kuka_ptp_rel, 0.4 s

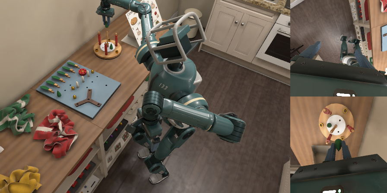R joints 51 118 -62 64 -71 91 -99, 135 -751 229, -1 0 -100, 76 -65 -1, 20. L joints -5 133 38 98 -41 106 -147, 333 303 449, 0 0 -100, 0 -100 0, 110. Torso joints 425. Base. Camera 581 668 1232, -32 -54 -78, -90 43 8

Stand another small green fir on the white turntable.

R: PTP_REL {A1 4.98, A2 -2.52, A3 -16.66, A4 1.92, A5 3.13, A6 -12.78, A7 -1.11}
R: GRIP(0.3)
L: PTP_REL {A1 0.03, A2 -0.05, A3 -0.01, A4 0.03, A5 -0.02, A6 0.01, A7 0.00}
